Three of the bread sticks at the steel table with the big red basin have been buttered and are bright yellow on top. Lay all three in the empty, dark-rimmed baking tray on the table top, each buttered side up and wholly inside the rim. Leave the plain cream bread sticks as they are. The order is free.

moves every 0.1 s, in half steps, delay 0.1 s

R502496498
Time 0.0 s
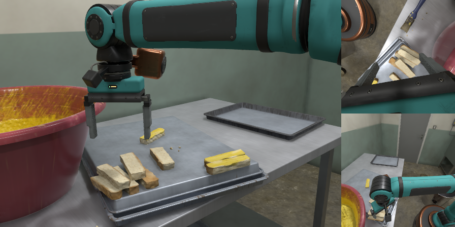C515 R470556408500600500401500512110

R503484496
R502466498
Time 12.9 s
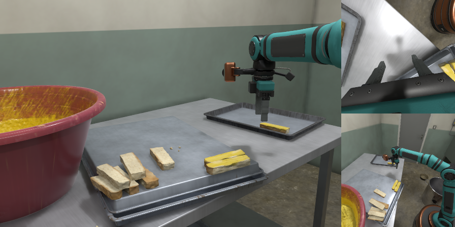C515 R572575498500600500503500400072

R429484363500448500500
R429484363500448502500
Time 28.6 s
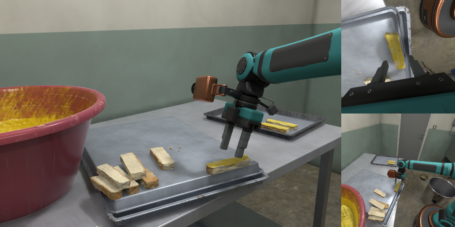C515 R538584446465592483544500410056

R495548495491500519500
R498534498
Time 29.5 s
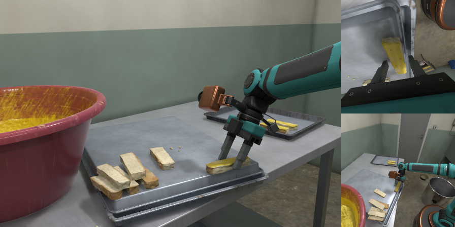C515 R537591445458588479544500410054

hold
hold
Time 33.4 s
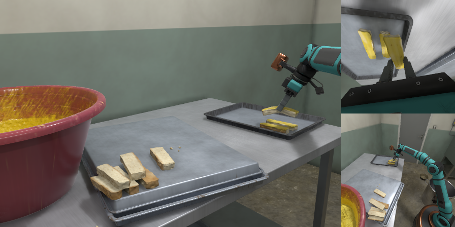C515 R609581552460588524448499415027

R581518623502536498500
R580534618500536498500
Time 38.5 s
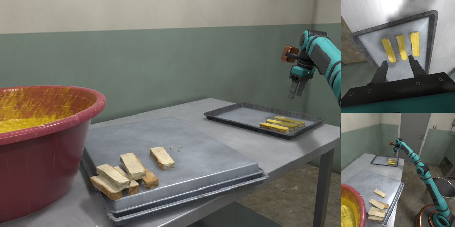C515 R628573566484597518425500434056

done
